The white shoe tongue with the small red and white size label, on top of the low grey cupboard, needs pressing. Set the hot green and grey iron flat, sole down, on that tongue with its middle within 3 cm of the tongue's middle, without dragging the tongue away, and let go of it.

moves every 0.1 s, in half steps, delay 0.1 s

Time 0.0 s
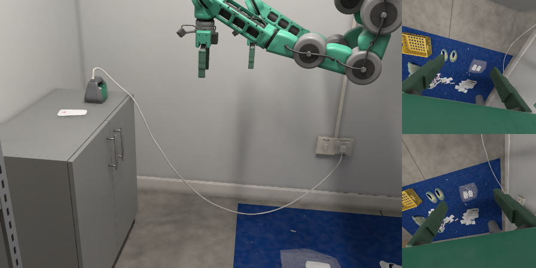C523 R562614717500600500513500599104e645587690 L506596613500600500513500599104e590569586

hold
B500499502
B502498508
B503496516
B505493524
B507491532
B509489539
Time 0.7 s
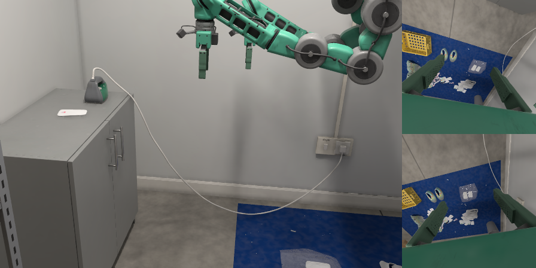C523 R557614715500600500509500600104e641587692 L506596608500600500509500600104e591569585

B510487546
B511485553
B512483559
B514482564
B515481569
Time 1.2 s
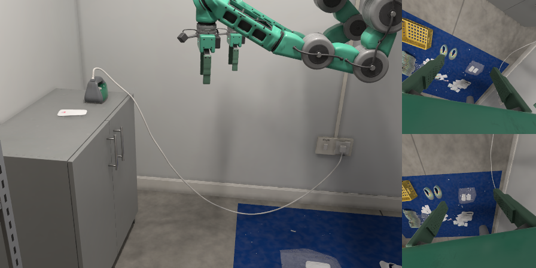C523 R538614706500600500491500600104e625586698 L508596592500600500491500600104e595569585

B516480574
B517479576
B518478580
B518477583
B518477583
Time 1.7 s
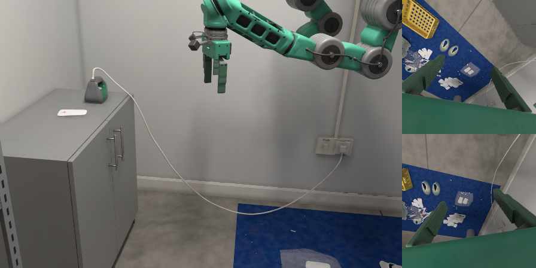C523 R513614685500600500463500593104e599586702 L515596568500600500463500593104e601569584

B519477583
B519477582
B518478581
B517479580
B517479578
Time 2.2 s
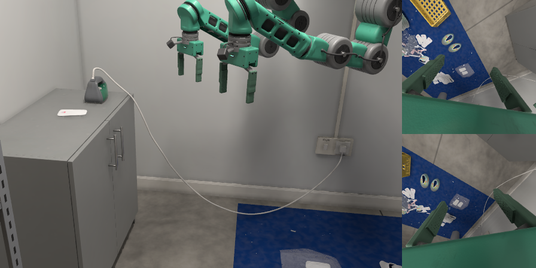C523 R492614655500600500437500577104e569586698 L531596544500600500436500577104e607569587

B516479574
B515481569
B514482565
B513483560
B512485554
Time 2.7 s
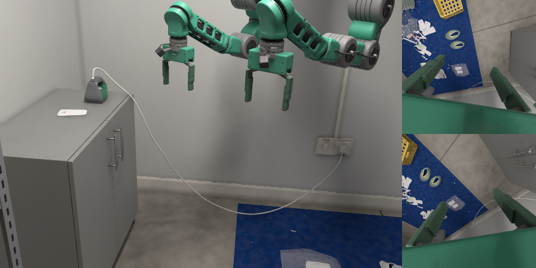C523 R483614625500600500418500557104e545586687 L551596528500600500418500557104e613569590

B510487548
B508489540
B507490533
B505493525
B504495517
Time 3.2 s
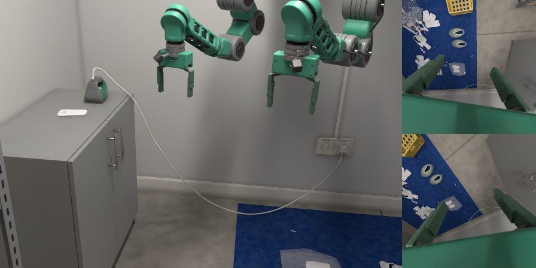C523 R482614606500600500410500543104e533586677 L565596521500600500409500543104e615569593

B502498509
hold
hold
hold
hold
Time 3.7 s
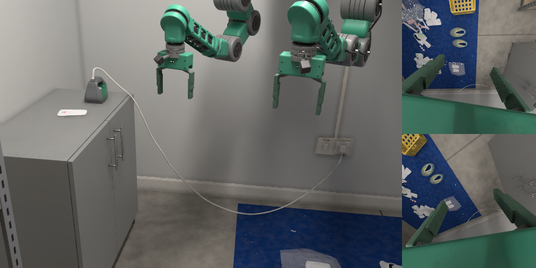C523 R482614602500600500408500540104e530587675 L568596520500600500408500539104e616569593

hold
R487500518
R472502537500498500495
R455504557501496503500
R443504571501494503492
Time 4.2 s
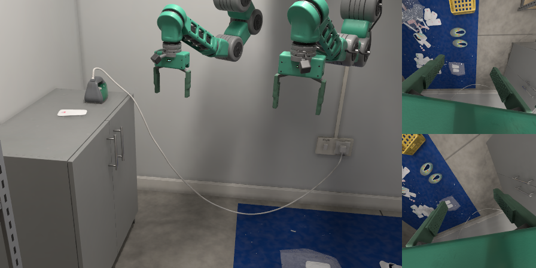C523 R478614607500600500408500539104e531587676 L567596520500600500408500540104e616569593

R437504581501494503500
R437504586501494503500e510506510
R439504585502494504495e508508507
R439504585503496502495
R437504586502496501500
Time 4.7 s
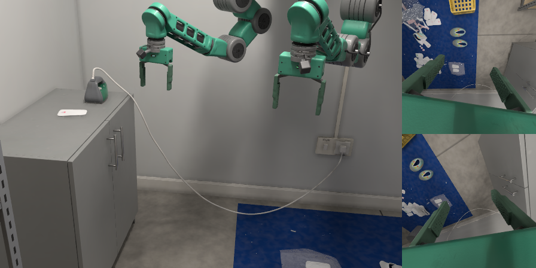C523 R462615629498600500406498533092e534588680 L568596520500600500408500539104e616569593

R438504587501494503497
R437504588
R438504587502496504500
R438504587502496504500
R440504588501496503496
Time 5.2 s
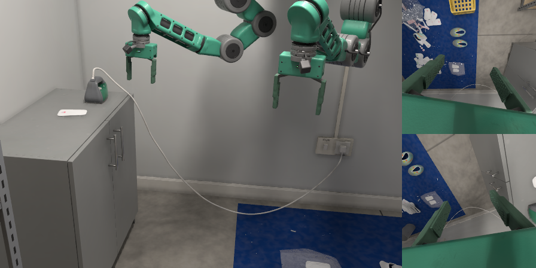C523 R445616652496600500404496529088e532588679 L567596520500600500408500539104e616569593

R442504589501496503500
R440504588501496503497
R439504589503496502500
R440502588503496502500
R441502586501496503500
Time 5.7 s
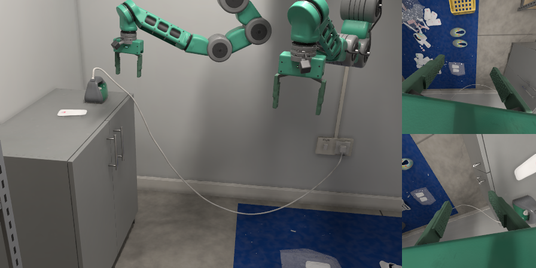C523 R429618677495600501403495525081e522587679 L567596520500600500408500539104e616569593

R443504587501496503496
R441504590501496503500
R440502588501496503500
R440502588502496504500
R442502589502496504495
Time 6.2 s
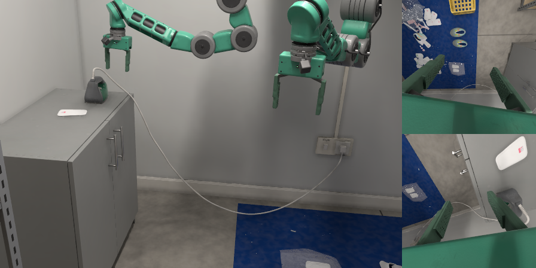C523 R414619701494600501403494521077e508585684 L567596520500600500408500539104e616569593

R442504589501496503500
R440502588501496503497
R440502588502496504500
R441502586501494505497
R441504586
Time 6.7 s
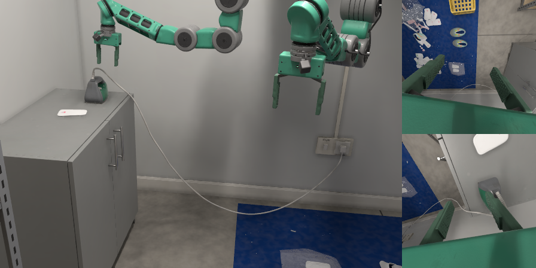C523 R399620725493600501402493517068e492581693 L567596520500600500408500540104e616569593

R441504586501496503500
R445502579502496504500
R452502571502496504500
R464502551
R475500532501498503497
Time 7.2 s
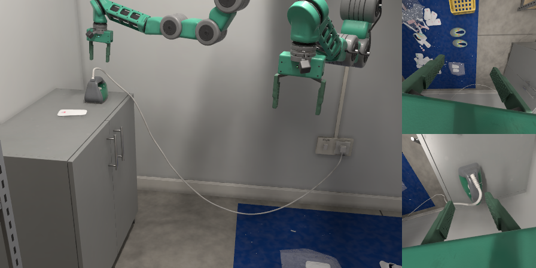C523 R386621747491600501401491513067e477571705 L567596520500600500408500539104e616569593

R487500511
hold
R498500499
hold
hold
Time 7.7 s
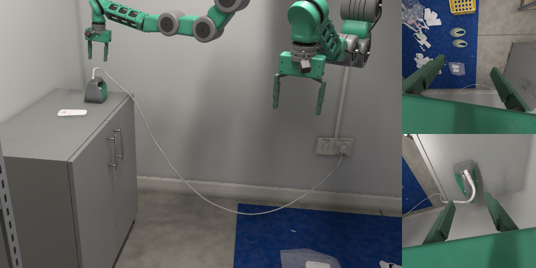C523 R383621749490600501401490513064e474568708 L568596520500600500408500539104e616569593

hold
hold
R497518501
R494540503
R494560503e497508501
R493568505
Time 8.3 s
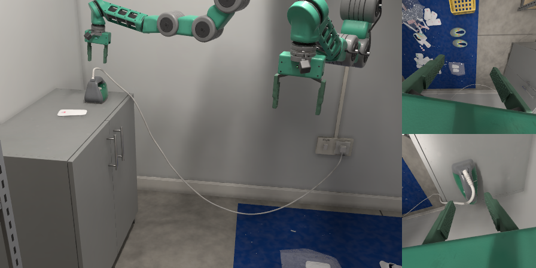C523 R382625750490600501401490513064e474569708 L567596520500600500408500539104e616569593

R491574504
R492574502500500500496
R493562500
R495548501501500503491
R496538500
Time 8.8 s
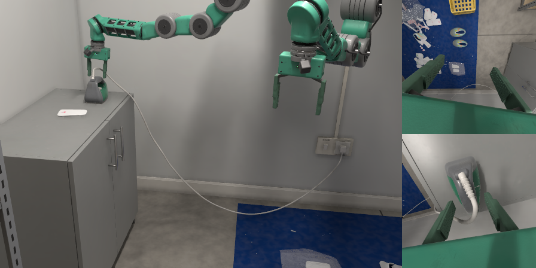C523 R381643751491600501401491513064e471571709 L568596520500600500408500539104e616569593

R497530501
R497516501
hold
hold
R500502500500500500460
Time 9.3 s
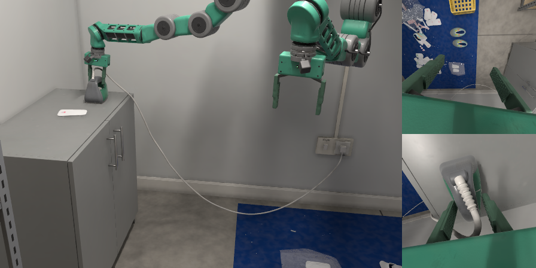C523 R380650751490599501401490513055e471572710 L567596520500600500408500539104e616569593

R500500500500500500460
R500500500500500500460
hold
R500500500500500500460
R500500500500500500460
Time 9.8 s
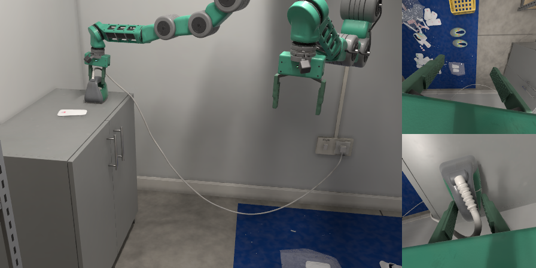C523 R380650751490599501401490513046e471572710 L567596520500600500408500539104e616569593

R497498501500500500462
hold
hold
hold
R497496501
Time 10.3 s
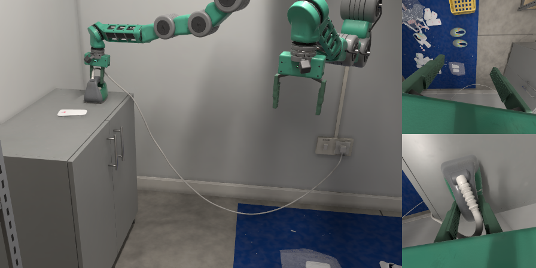C523 R380650751491600501401491513037e470572710 L568596520500600500408500539104e616569593

R497482501
R497466498
R494452494
R490442490
R489450487
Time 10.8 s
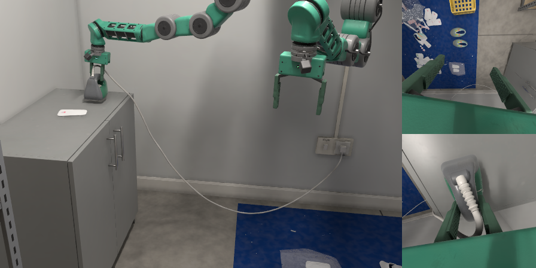C523 R380644749490600501401490513037e471572709 L568596520500600500408500539104e616569593

R491464488
R495482493
hold
R497492501
hold
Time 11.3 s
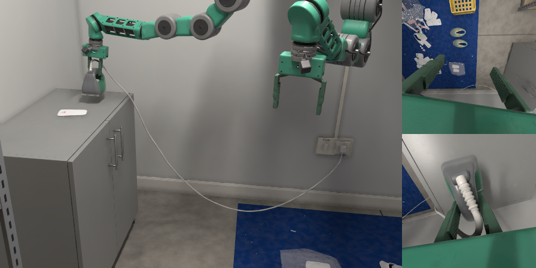C523 R379639747490600501401490513037e471571708 L568596520500600500408500539104e616569593

hold
hold
hold
hold
hold
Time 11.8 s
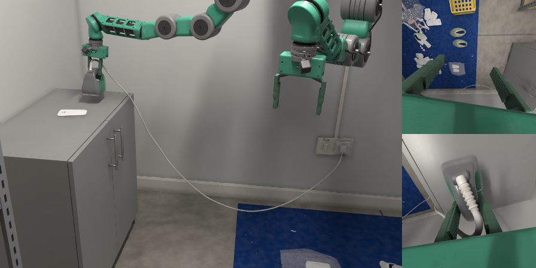C523 R379639747490599501401490513037e471571708 L568596520500600500408500539104e616569593

hold
hold
R490494481
R486492457
R477492429
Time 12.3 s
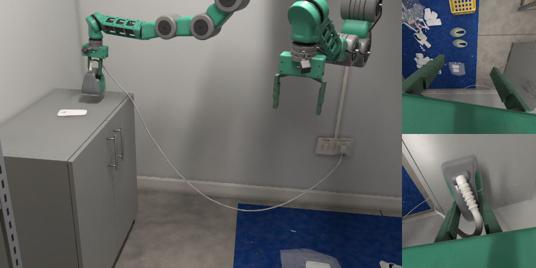C523 R379639746490599501401490513037e471572707 L568596520500600500408500540104e616569593

R473494415
R469494406e491498460
R470492404e489496459
R469492401e486494460
R469494401
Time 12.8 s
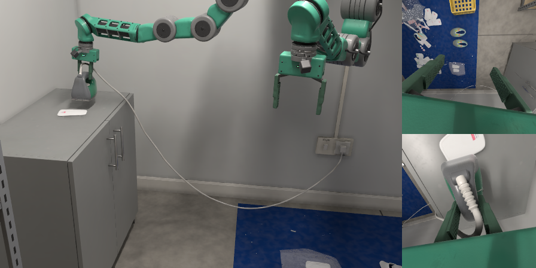C523 R372638723490599501401490513037e469573697 L568596520500600500408500539104e616569593

R469492401
R469494406
R473508422
R481526441
R491536467
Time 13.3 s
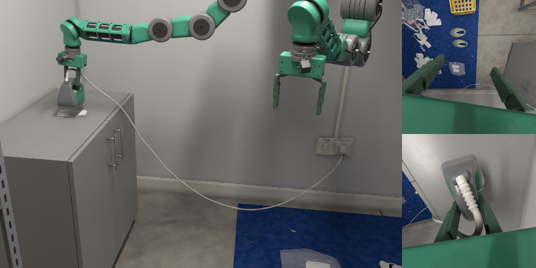C523 R364639698490599501401490513037e464570687 L568596520500600500408500539104e616569593

R497538489
R498530503
R497518505
R496504502
hold
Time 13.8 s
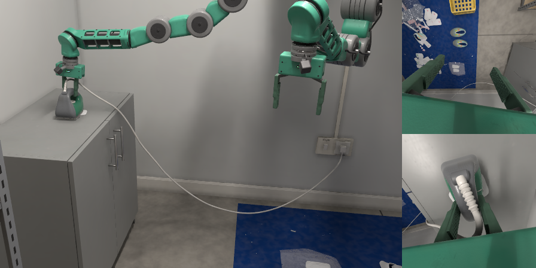C523 R363649694490599501401490513037e463571686 L568596520500600500408500539104e616569593

hold
hold
hold
hold
hold
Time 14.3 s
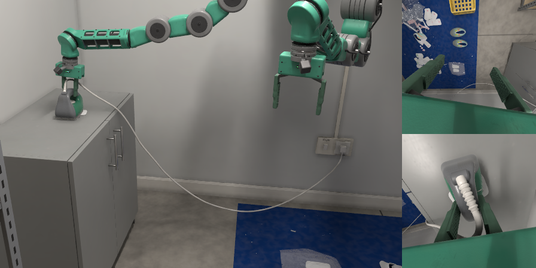C523 R363649694490600501401490513037e463571686 L568596520500600500408500539104e616569593

hold
R498504499500500500527
hold
hold
R500502500
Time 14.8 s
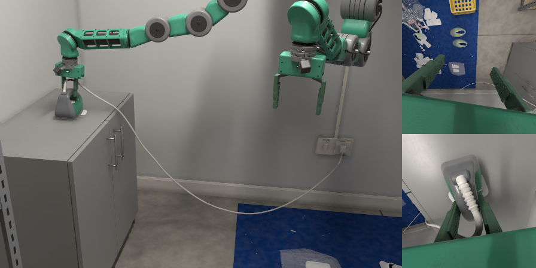C523 R363649694490600501401490513038e462570686 L568596520500600500408500539104e616569593

hold
hold
hold
hold
R502492501
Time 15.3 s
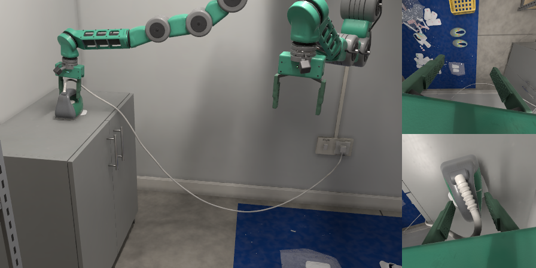C523 R363649694490600501401490513064e462571686 L567596520500600500408500539104e616569593

R503472499
R505448499
R508422498
R510410499
R507406500
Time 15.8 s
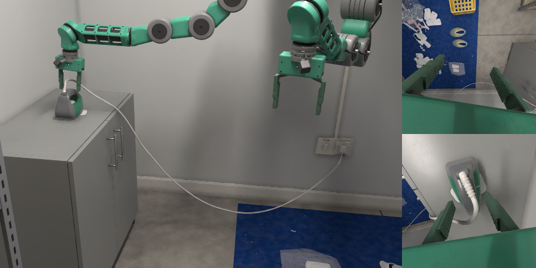C523 R364639694490599501401490513064e465571685 L568596520500600500408500539104e616569593

R507418500e503472499 Le500502500
R505438499
R505464499
R504486500
hold
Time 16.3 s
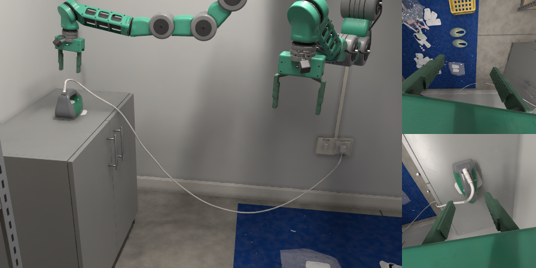C523 R366620694490599501401490513064e466567685 L567596520500600500408500539104e616569593

hold
hold
hold
hold
hold
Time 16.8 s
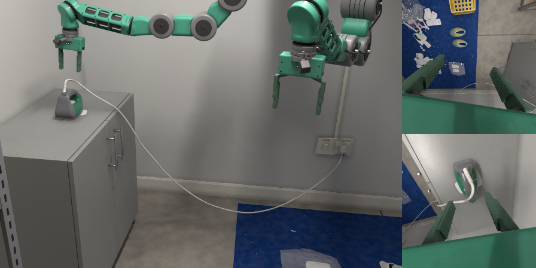C523 R366619694490600501401490513064e466566685 L567596520500600500408500539104e616569593

hold
hold
hold
hold
hold
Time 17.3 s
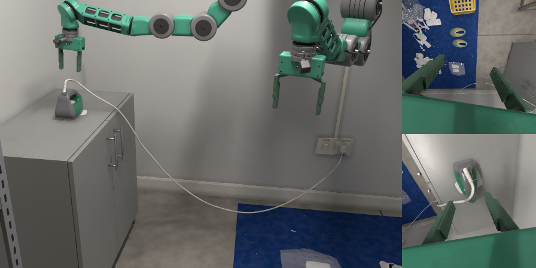C523 R366619694490600501401490513064e466566685 L567596520500600500408500539104e616569593

done
